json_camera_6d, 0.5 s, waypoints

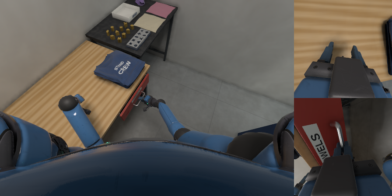R -57 8 987, -70 -16 70, 49 61 63, 12. L -446 26 727, -39 0 92, 68 -68 29, 59. Base. Head 0 63. Camera 1567, 0 -46 -89
{"right": {"position": [-0.057, 0.008, 0.987], "rotation": [0.524, -0.779, 0.344, 0.486, 0.605, 0.630], "gripper": 0.012}, "left": {"position": [-0.446, 0.026, 0.727], "rotation": [-0.624, -0.736, -0.263, 0.678, -0.677, 0.287], "gripper": 0.059}, "base": [0.000, 0.000, 0.000], "head": [0.001, 1.098]}

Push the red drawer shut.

{"right": {"position": [-0.063, 0.006, 0.989], "rotation": [0.517, -0.781, 0.351, 0.488, 0.606, 0.629], "gripper": 0.000}, "left": {"position": [-0.446, 0.026, 0.727], "rotation": [-0.624, -0.736, -0.263, 0.678, -0.677, 0.287], "gripper": 0.059}, "base": [0.000, 0.000, 0.000], "head": [0.002, 1.098]}
